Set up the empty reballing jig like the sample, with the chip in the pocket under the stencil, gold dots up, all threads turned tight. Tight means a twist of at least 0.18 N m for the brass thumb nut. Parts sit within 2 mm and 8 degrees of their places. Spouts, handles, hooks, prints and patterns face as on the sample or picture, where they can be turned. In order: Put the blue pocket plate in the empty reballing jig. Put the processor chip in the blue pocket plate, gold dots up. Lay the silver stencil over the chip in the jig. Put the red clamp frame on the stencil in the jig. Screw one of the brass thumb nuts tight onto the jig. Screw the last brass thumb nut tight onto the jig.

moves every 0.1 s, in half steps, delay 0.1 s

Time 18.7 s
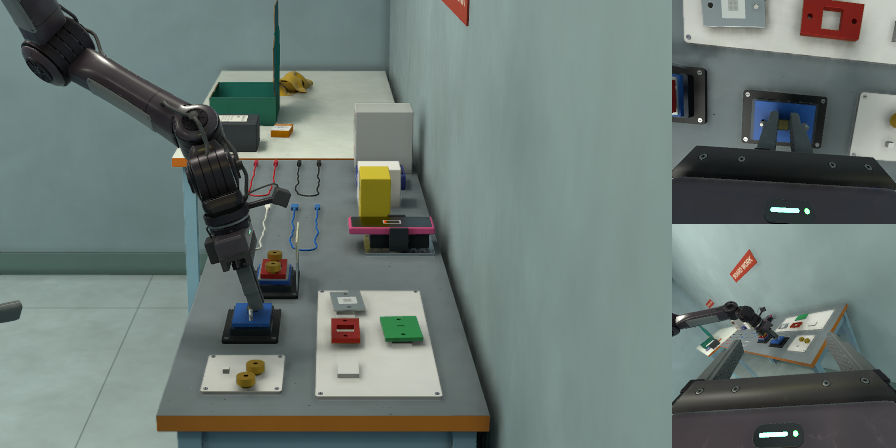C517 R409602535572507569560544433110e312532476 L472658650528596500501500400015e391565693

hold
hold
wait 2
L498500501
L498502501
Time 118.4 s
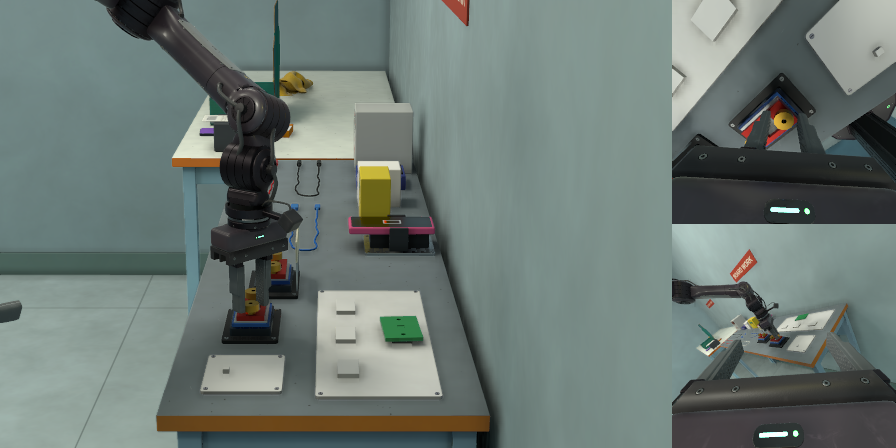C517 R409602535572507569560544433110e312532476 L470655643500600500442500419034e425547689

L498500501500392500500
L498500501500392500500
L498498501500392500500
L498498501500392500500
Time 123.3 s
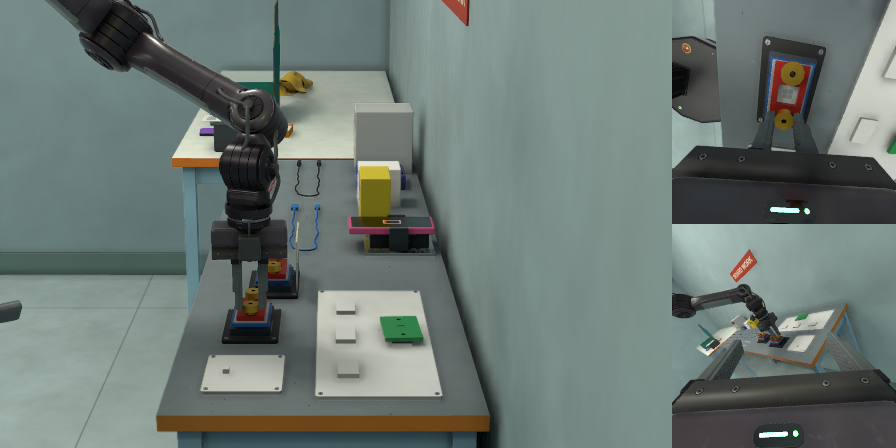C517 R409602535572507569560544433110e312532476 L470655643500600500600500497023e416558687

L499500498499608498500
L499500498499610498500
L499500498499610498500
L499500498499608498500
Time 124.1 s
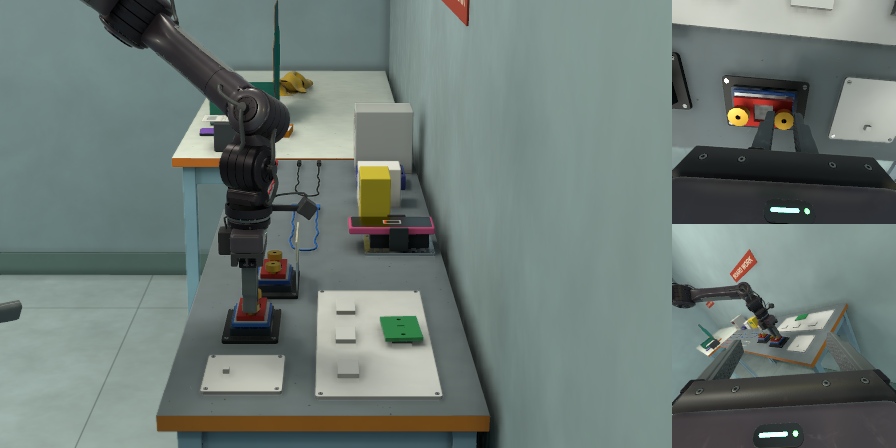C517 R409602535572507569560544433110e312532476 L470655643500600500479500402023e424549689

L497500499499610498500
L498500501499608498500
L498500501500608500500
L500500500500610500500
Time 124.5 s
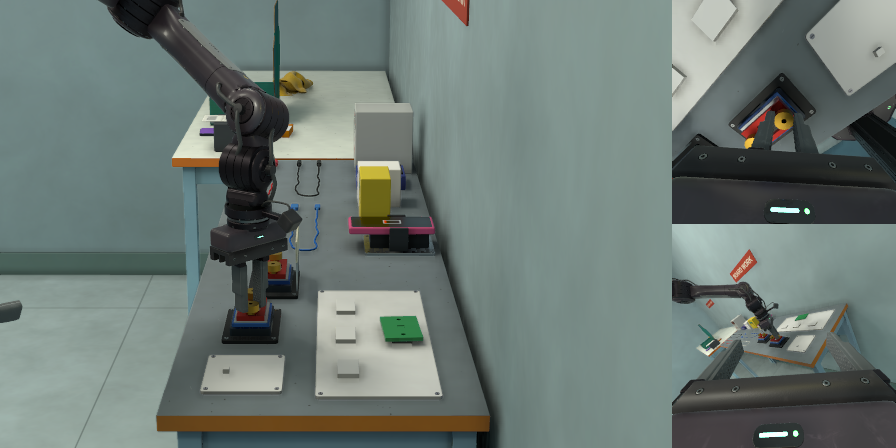C517 R409602535572507569560544433110e312532476 L470655642500600500420500440023e426546689

L500500500500610500500
L500500500500604500500
L500500500500590500500
L500500500500574500500
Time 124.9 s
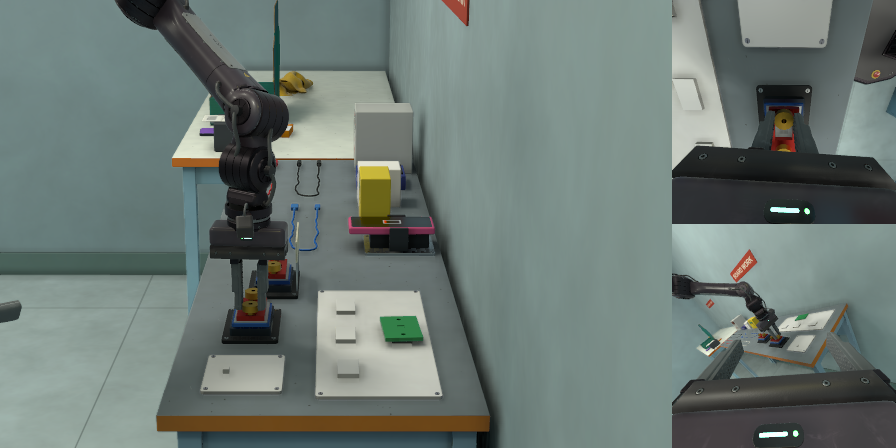C517 R409602535572507569560544433110e312532476 L470655642500600500401500516023e430542688

L499500498500566500500e517482490
L500500500500546500500
hold
L500500500500504500500
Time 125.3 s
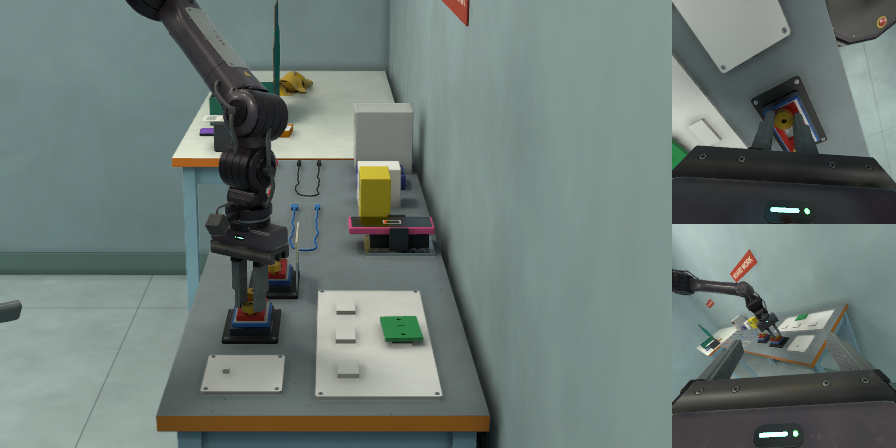C517 R409602535572507569560544433110e312532476 L470655642500600500416500554023e432539687

hold
L500500500500498500511
hold
hold
hold
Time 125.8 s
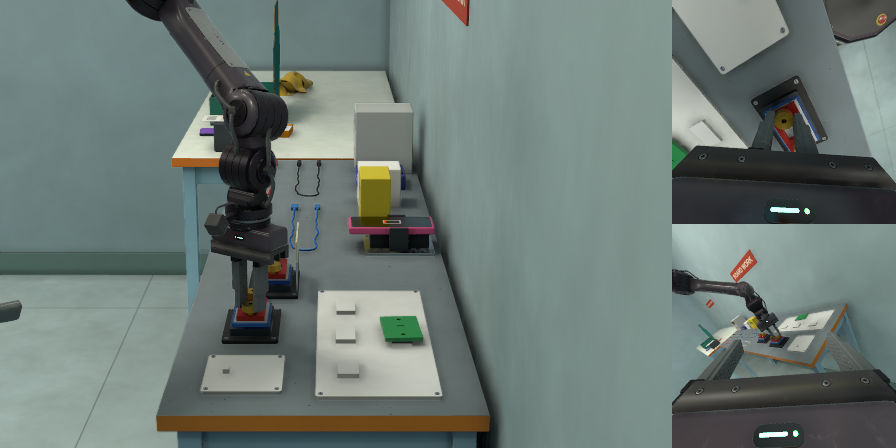C517 R409602535572507569560544433110e312532476 L470655642500600500416500555023e432538687

hold
hold
L496498502
L496498502500492500500
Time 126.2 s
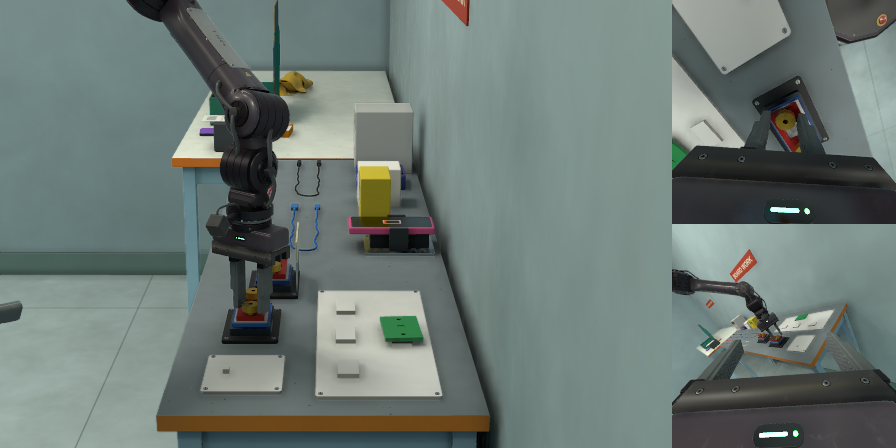C517 R409602534572507569560544433110e312532476 L470655642500600500416500554034e433539687

L496498502500478500500
L496498502500448500500
L498498501500416500500
L501500502500398500500
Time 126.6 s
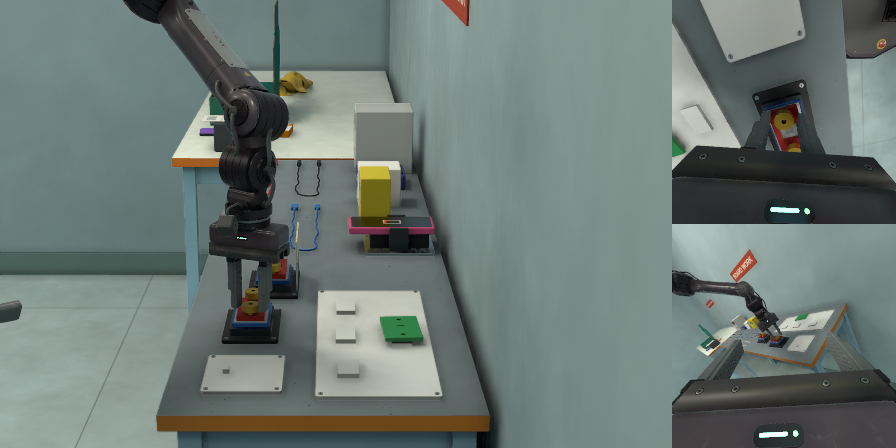C517 R409602534572507569560544433110e312532476 L469655642500600500404500528034e432539688

L499500503500392500500e492512501
L498500501500392500500
L500498500500392500500
L496498502500392500500
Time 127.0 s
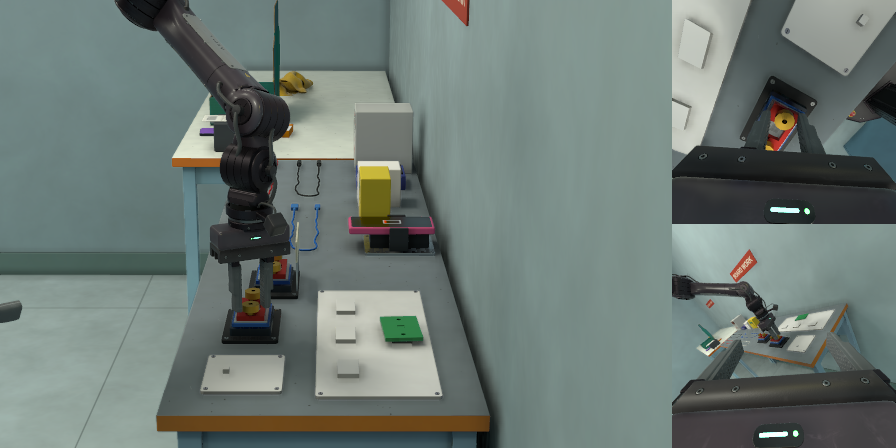C517 R409602535572507569560544433110e312532476 L470655642500600500414500450034e429542688

L496498502500392500500
L498500501500392500500
L500500500500392500500
L498500501500392500500
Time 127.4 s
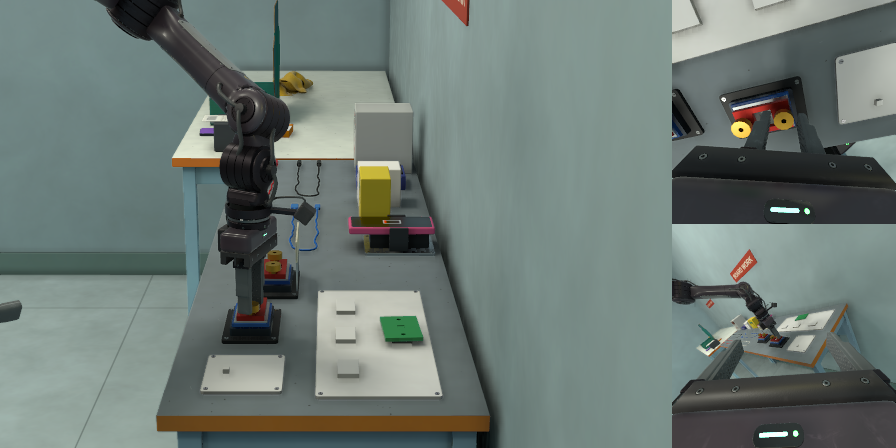C517 R409602535572507569560544433110e312532476 L470655642500600500478499402034e426546689

L498498501500392500500
L498498501500392500500
L497498499500392500500
L497500499500392500500
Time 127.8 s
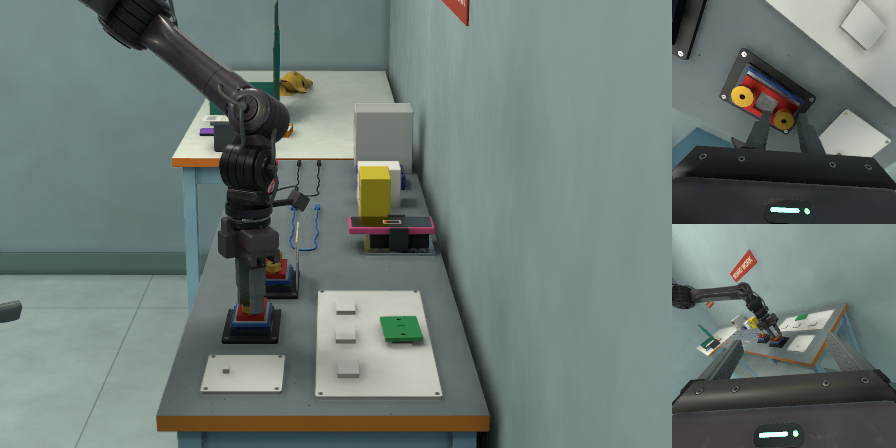C517 R409602535572507569560544433110e312532476 L470655643500600500557500418034e422550689

L498500501500394500500
L498500501500392500500
L498498501500392500500
L498498501500392500500
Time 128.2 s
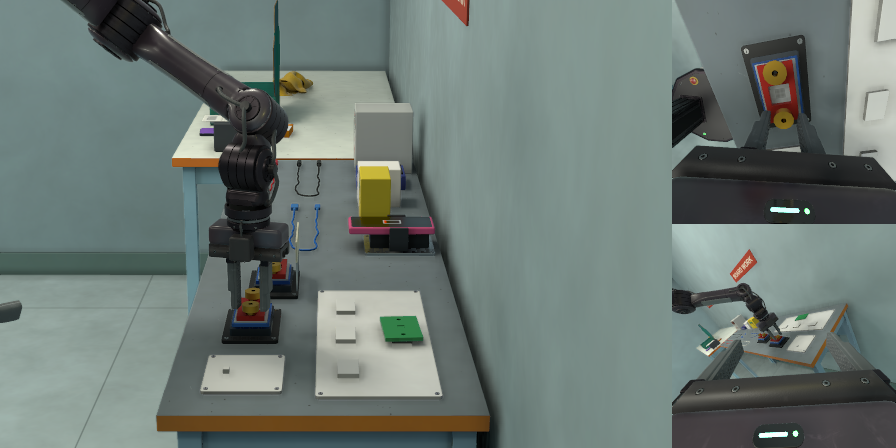C517 R409602535572507569560544433110e312532476 L470655642500600500600500496034e418556688

L499500503500392500500
L498500501498392501500
L498498501498392501500
L498498501500392500500
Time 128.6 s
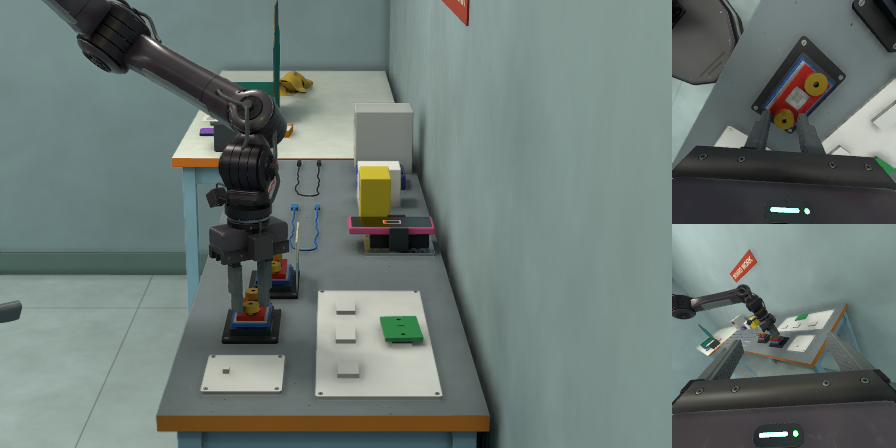C517 R409602534572507569560544433110e312532476 L470655642500600499578500563034e415559687

L498500501500392500500
L498500501500394500500
L498500501501394502500
L500498500500392500500
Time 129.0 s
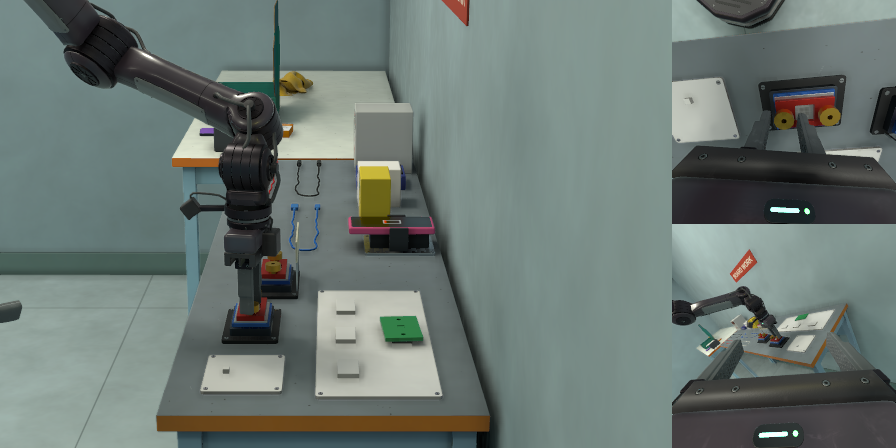C517 R409602534572507569560544433110e312532476 L470655642500600500508500600034e410564684

L498498501500392500500
L498500501500392500500
L498500501500392500500
L498500501500424500500
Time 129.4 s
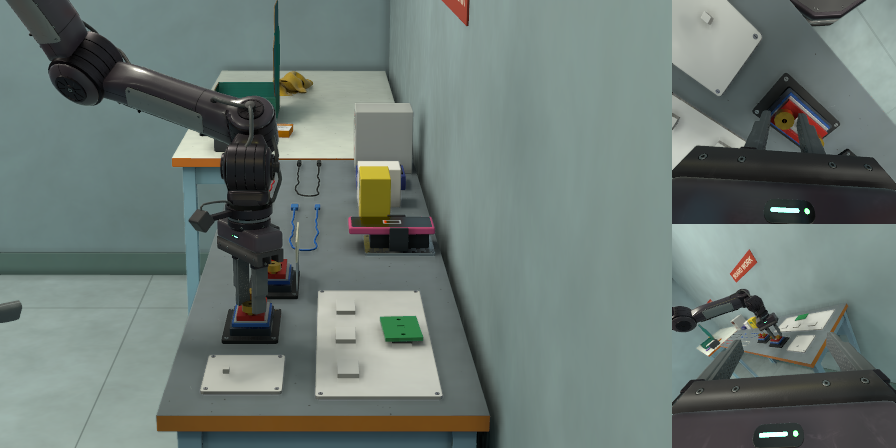C517 R409602534572507569560544433110e312532476 L470655642500600500432500573034e405570679

L498500501500470500500
hold
L500498500499500498500
hold
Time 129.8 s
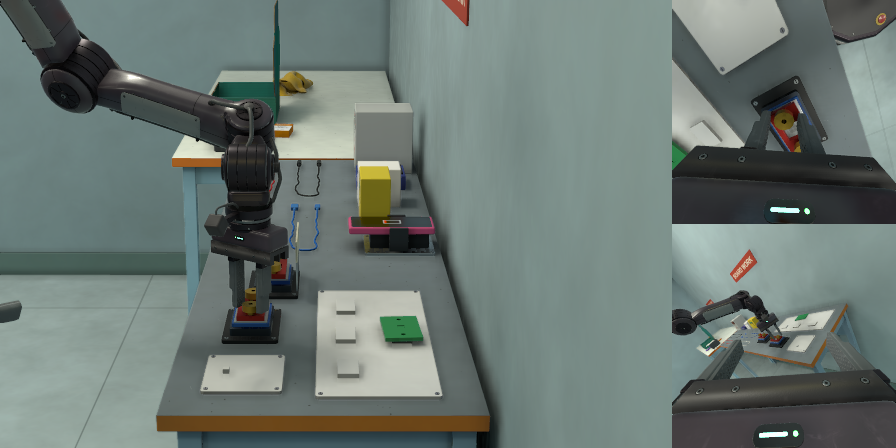C517 R409602534572507569560544433110e312532476 L470655642500600500416500555034e402572676

L498498501500500500466
hold
hold
hold
hold
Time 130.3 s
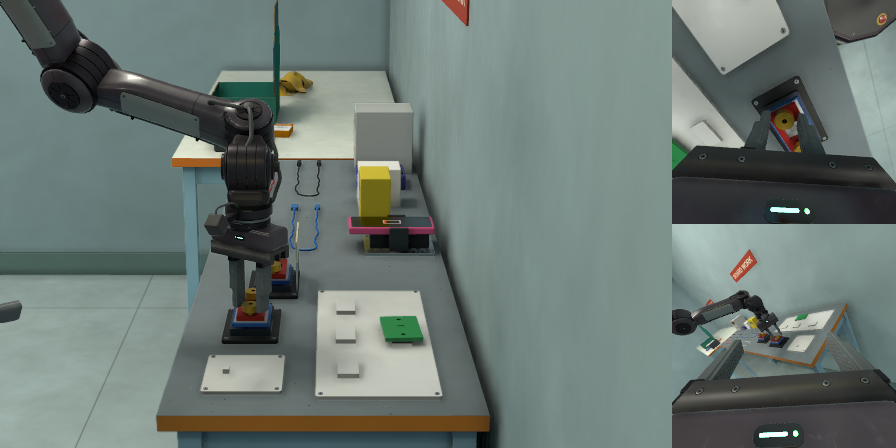C517 R409602534572507569560544433110e312532476 L470655642500600500416500555029e402572676

hold
hold
L498498501500510500500
L498498501499524498500e510490513
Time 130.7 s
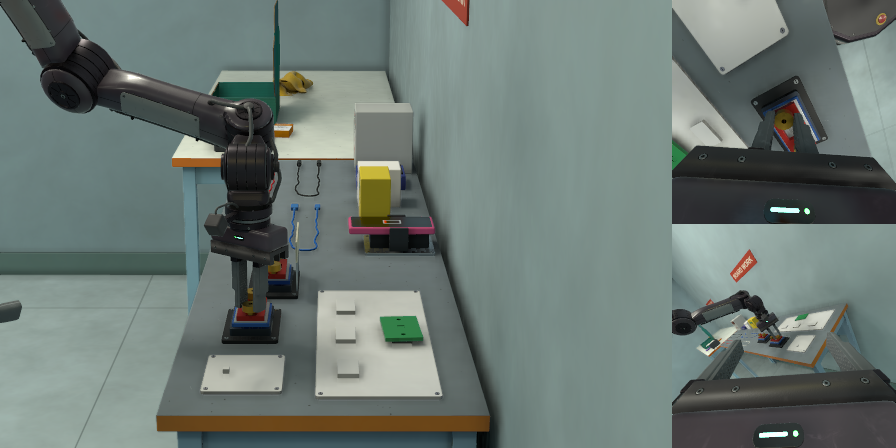C517 R409602535572507569560544433110e312532476 L470655642500600500418500557023e402572677

L498498501499554498500
L498498501500586500500
L498498501500602500500
L498498501500606500500
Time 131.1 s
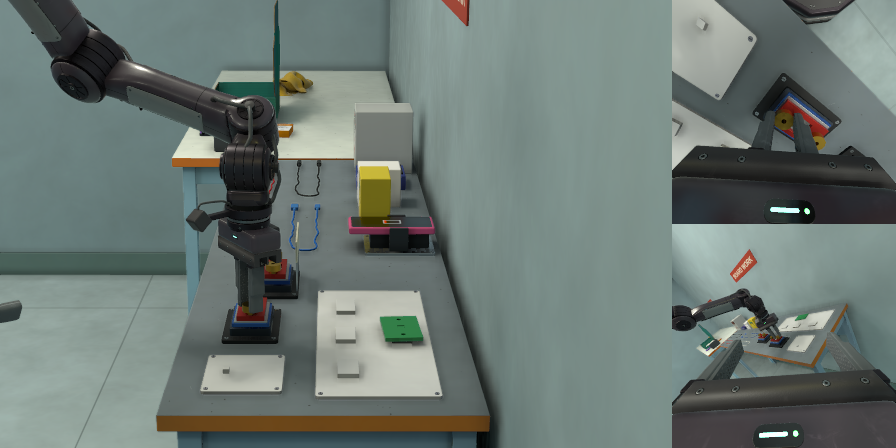C517 R409602535572507569560544433110e312532476 L470655642500600500453500588023e406569680

L498498501500606500500
L498498501500606500500
L498498501500608500500
L497498499500608500500
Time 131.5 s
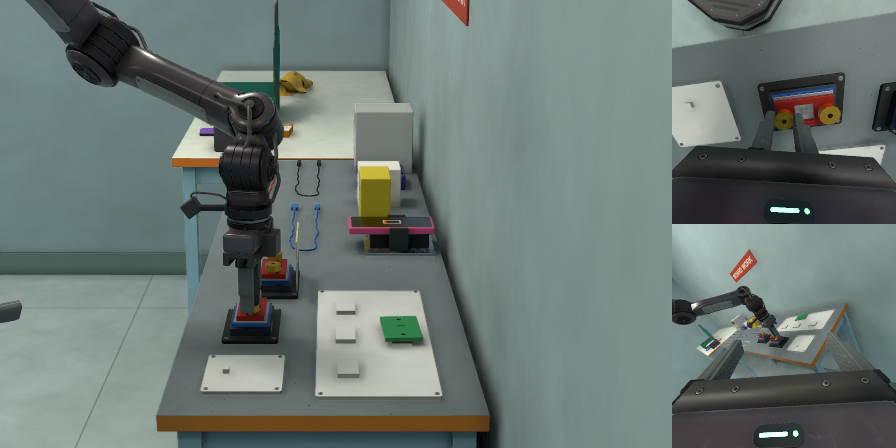C517 R409602535572507569560544433110e312532476 L470655643500600500541500591023e412563685

L497498499500608500500
L497498499500608500500
L497498499500606500500
L497498499500606500500
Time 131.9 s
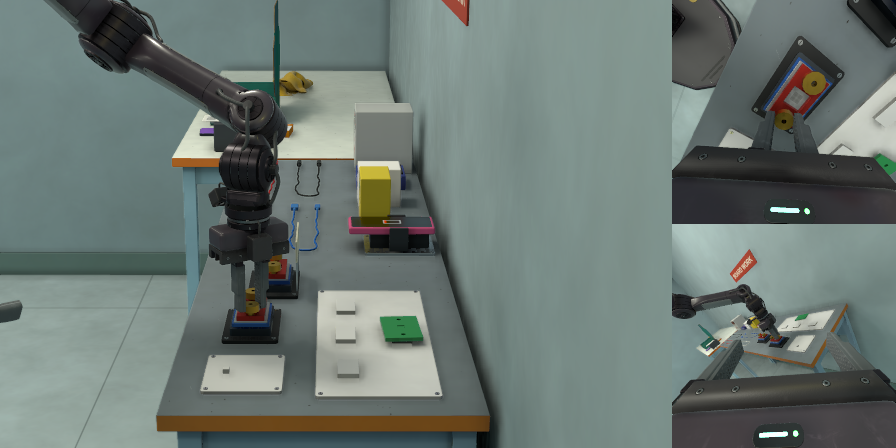C517 R409602535572507569560544433110e312532476 L470655643500600500595500532023e416558687

L497498499500608500500
L497498499500608500500
L497498499500608500500
L497498499500608500500
